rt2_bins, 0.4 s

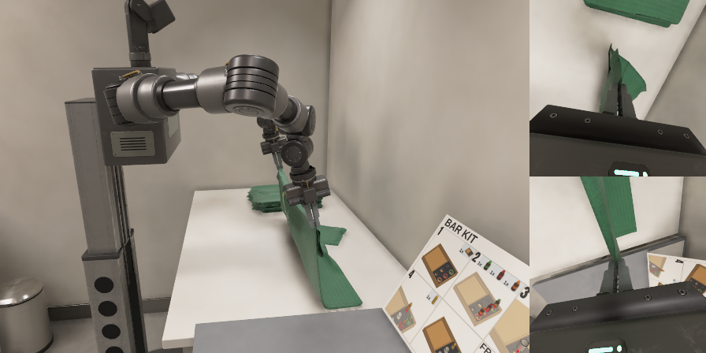R 534 -315 1070, 23 0 -97, 97 1 23, 4. L 525 316 1068, 23 0 -97, 97 1 23, 4. Base. Camera 315 -1234 1470, 9 96 -27, 100 -10 -2

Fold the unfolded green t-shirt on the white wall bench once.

0 102 127 105 128 132 128 241 102 128 105 128 131 128 255 128 128 128
